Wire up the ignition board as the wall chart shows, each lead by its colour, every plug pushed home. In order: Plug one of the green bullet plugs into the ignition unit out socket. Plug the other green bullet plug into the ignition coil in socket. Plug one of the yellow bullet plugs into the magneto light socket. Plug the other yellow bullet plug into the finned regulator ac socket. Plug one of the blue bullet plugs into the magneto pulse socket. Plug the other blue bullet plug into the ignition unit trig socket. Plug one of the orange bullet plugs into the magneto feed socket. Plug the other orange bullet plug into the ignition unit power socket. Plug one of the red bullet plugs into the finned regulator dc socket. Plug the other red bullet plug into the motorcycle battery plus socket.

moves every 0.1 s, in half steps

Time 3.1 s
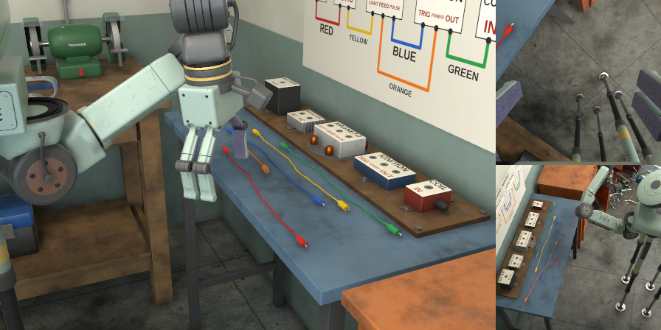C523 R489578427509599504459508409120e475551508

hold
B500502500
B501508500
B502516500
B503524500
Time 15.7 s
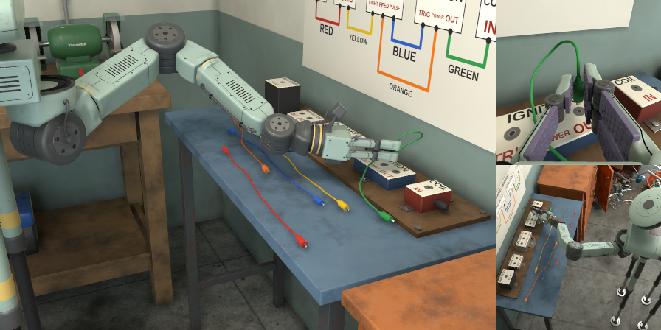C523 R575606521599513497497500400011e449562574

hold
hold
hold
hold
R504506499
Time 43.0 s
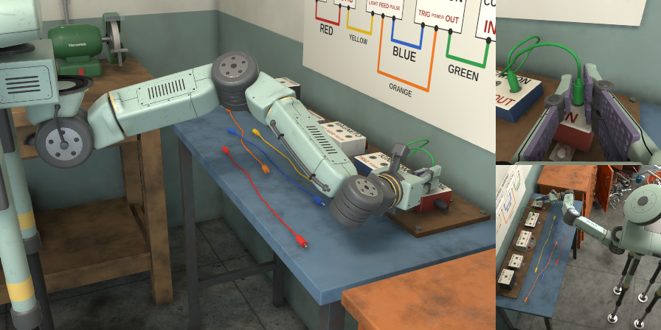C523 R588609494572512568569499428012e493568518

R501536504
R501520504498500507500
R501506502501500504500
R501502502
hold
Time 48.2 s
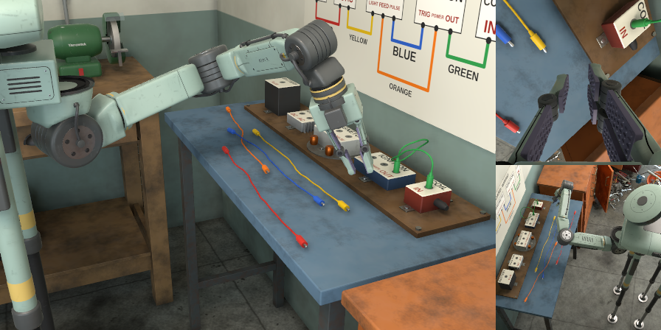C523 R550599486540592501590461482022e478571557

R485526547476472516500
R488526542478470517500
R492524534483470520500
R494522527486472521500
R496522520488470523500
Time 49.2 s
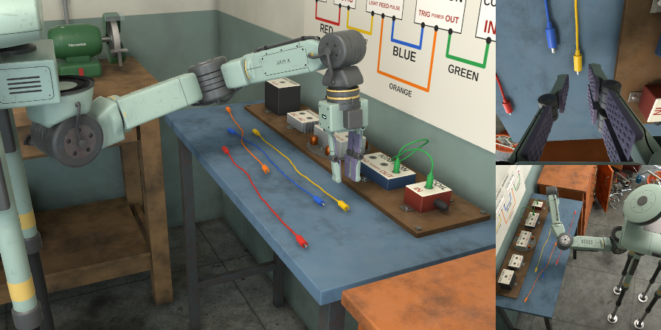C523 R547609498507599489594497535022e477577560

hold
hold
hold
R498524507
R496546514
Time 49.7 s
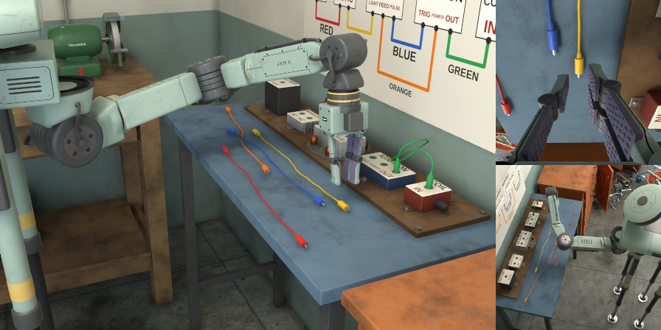C523 R547613499505599489593499537022e476577560

R496560514
R497558509e490524516
R497546505e493518511
R499530504
R500516500
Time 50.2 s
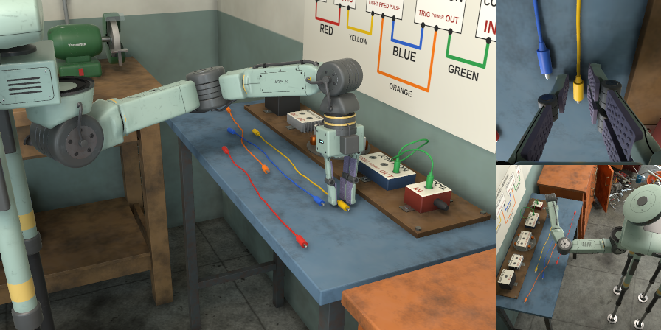C523 R546624501505599489593499537022e475584564

R500510500
hold
hold
R500500500501500502478
hold
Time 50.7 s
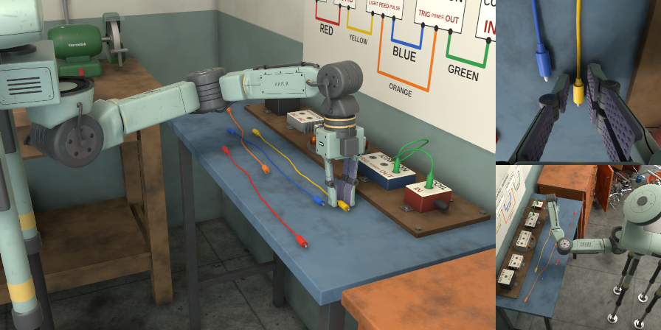C523 R546625501504599489593500537018e475585564

hold
hold
hold
hold
hold
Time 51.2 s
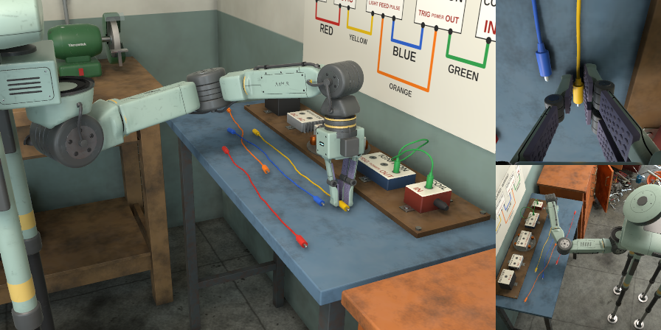C523 R546625501504599489593500537012e475585563

hold
R500496500
R500476500
R500456500
R500462500
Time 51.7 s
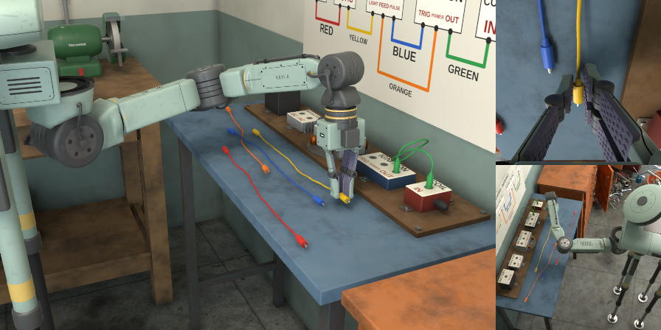C523 R546619501504599489593500537012e475583563

hold
hold
hold
R499484504510508491500
R499468511519518481500
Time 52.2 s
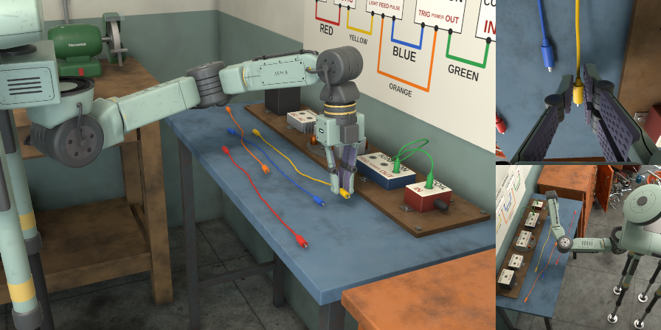C523 R546617502508599493594495533012e475581563

R498458521524524478500e484456509
R497462532524524482500e476458516
R496466547524524482500
R494468556524524484500
R495468564527524485500
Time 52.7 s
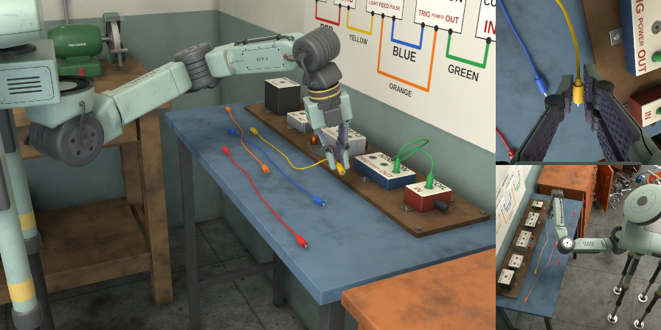C523 R545607513525596511596474508012e468572567

R495470571529524487500
R495474577529524487500e451474532
R494474581529524487500e446476534
R496476587529522487500e442480535
R496478587530522489500
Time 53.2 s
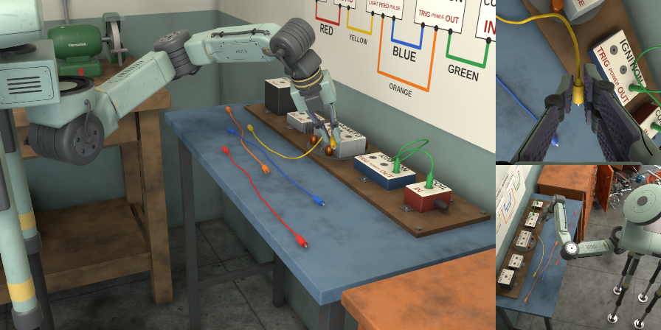C523 R544600534541587528591464480012e456566576

R496482587532520488500
R497484585532520488500
R496486583532520490500e439492527
R498488580532518490500e440490523
R500490575534516489500
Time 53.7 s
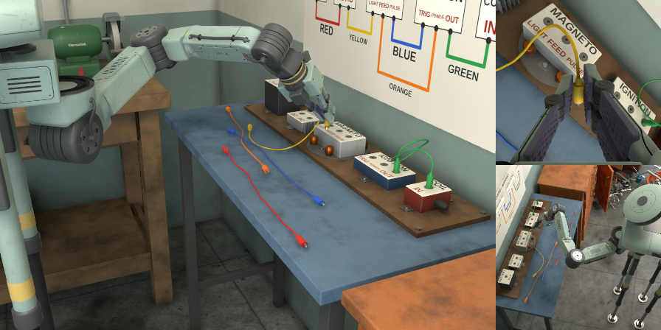C523 R544596556555572543582465454012e440564584

R501494571534516489500
R502496566534516489500
R503498564534516489500
R506502559534516489500
R506506553534514489500
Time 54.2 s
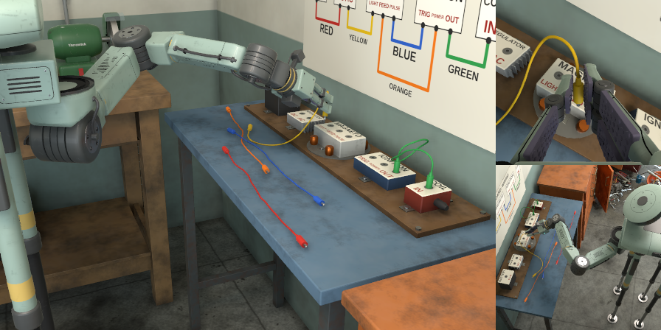C523 R545596571566553552572474435012e428565588

R508508546536514489500
R509510543536512489500
R511514536536512489500
R514518531536512487500
R514520525538510486500
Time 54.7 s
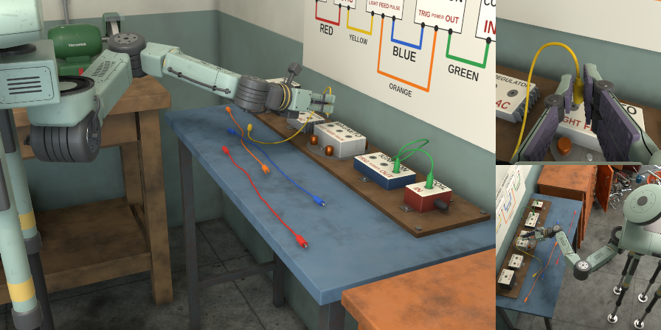C523 R548600582578525558561492421012e422570591

R514522519534508487500
R509514508521506493500
R503504503508502498500
R501498502502500499500
hold
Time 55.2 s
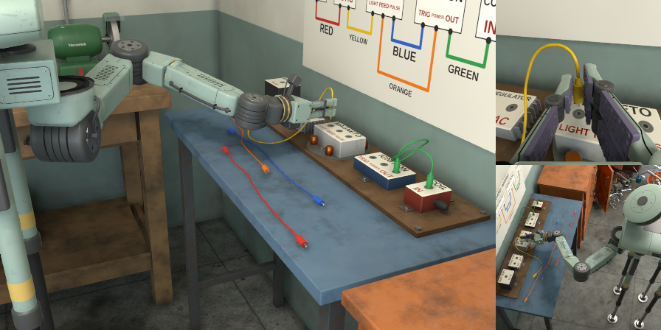C523 R549602584581514558558500419012e423574591

R500500500
hold
hold
hold
hold
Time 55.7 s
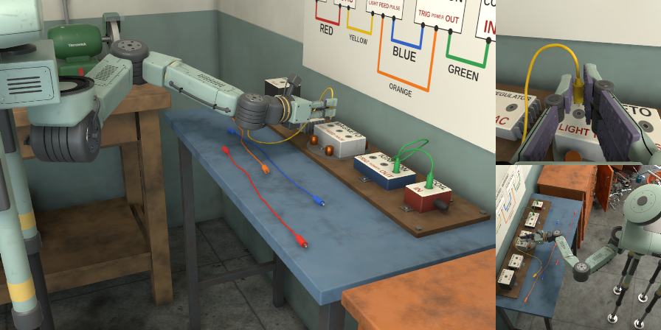C523 R549602584581514558558500419012e423574591

R500506500
R502512499
R502516499501500497500
R502516499
R499522498
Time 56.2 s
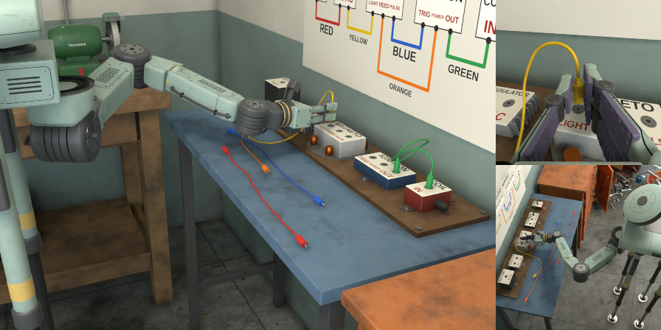C523 R550605584581513558558500419012e424576592

R500522500e503508501
R500524500499500503500e503506501
R500526500497500505500e506502498
R502532499496500508500
R503538501494500508500
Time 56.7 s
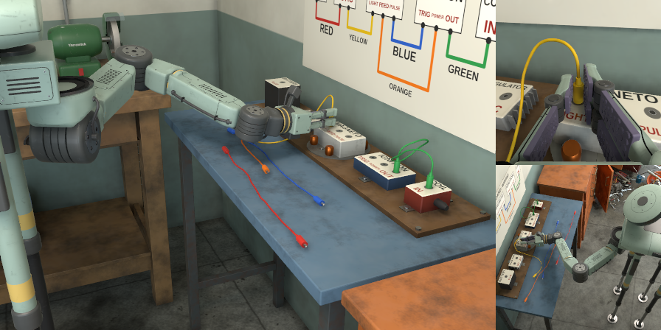C523 R550609583581513558558500419012e425578592

R501532502
R501528502
R500514500497500505500
R500498500499500503500
R500494500
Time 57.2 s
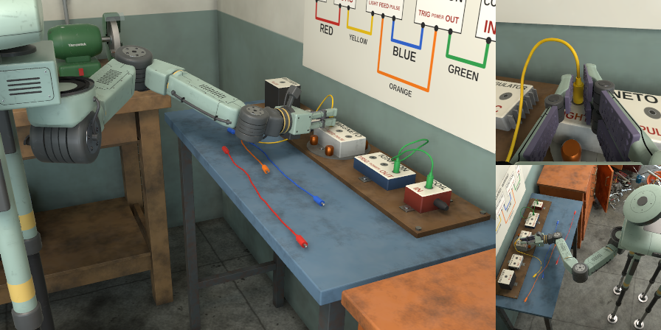C523 R550609584581513558558500419011e424578592

hold
hold
R498494501501500497511
hold
hold
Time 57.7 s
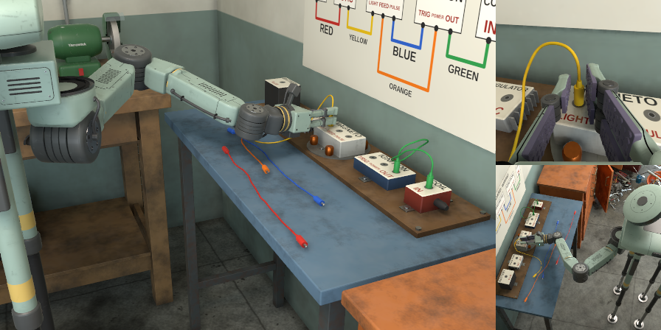C523 R549607584581512558558500419021e424577592

hold
hold
hold
R491500492
R478496482
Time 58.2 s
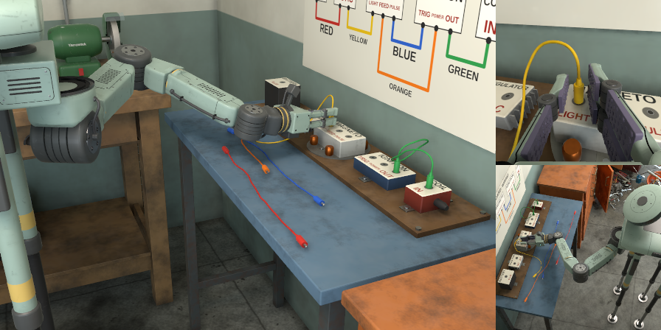C523 R548608583581513558558500419023e424577592

R463488476501508497500
R456480474505524494500
R452478475508534491500
R451478476509538489500
R451478478510540491500
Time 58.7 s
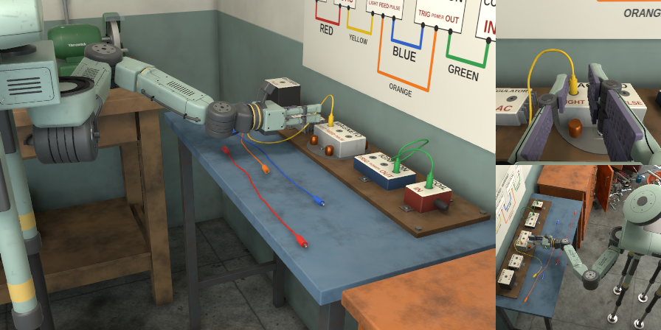C523 R536603576593505537537501407023e405577593

R452478481510540493500
R453478485510540493500
R453480490513540494500
R454480493515540495500
R456480499516538497500
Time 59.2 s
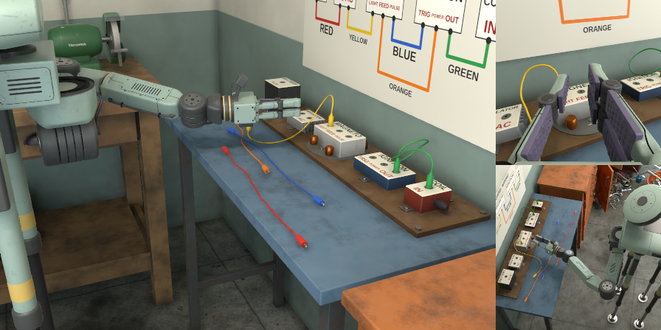C523 R524598573600498504504511401023e378584589

R458482505518538498500
R461486510520536498500
R463488516523534499500
R463490522525534499500
R466490525525532501500
